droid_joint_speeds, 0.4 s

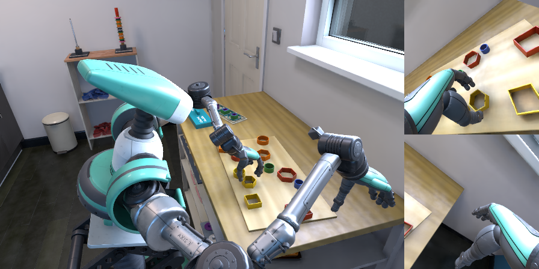R joints 122 71 -81 98 -99 80 -152, 591 -349 194, 0 0 -100, 100 -1 0, 96, tips 15 -12 123, 21 106 124, 4 106 125, -13 107 122, -28 104 102. L joints 115 25 -93 123 62 -97 106, 458 -8 54, 0 -1 -100, -98 -18 0, 56, tips 15 -11 125, 24 -82 126, 6 -83 126, -10 -40 66, -22 -39 60. Torso joints 130. Base. Camera 115 -746 696, 20 84 -50, 97 -25 -5

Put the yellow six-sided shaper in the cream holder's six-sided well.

[0.00, 0.00, 0.00, 0.00, 0.00, 0.00, 0.00, 0.00, 0.000, 0.000, 0.000, 0.000, 0.000, 0.000, 0.000, 0.000, 0.000, 0.000, 0.000, 0.000, 0.000, 0.000, 0.000, -0.07, 0.00, -0.07, 0.01, -0.09, 0.04, 0.04, 0.52, 0.000, -0.015, 0.000, 0.000, 0.010, 0.000, 0.000, 0.014, 0.000, 0.000, 0.000, 0.000, 0.000, 0.000, 0.000, 0.000, 0.000, 0.000, 0.000]
